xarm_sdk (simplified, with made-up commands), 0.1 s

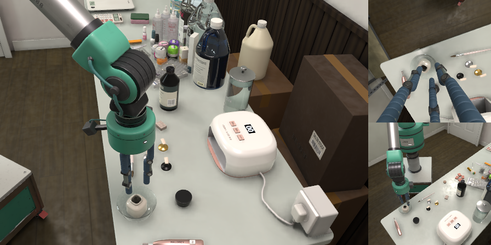R 912 89 97, 1 0 -100, -91 41 -1, 42. Camera 1222 -340 746, -31 69 -66, 89 46 6
arm.set_servo_cartesian([911.8, 89.2, 97.5, -179.7, 0.1, -114.0])
arm.set_gripper_position(276)

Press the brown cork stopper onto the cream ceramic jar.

arm.set_servo_cartesian([878.2, 127.0, 100.0, -179.9, 0.1, -114.0])
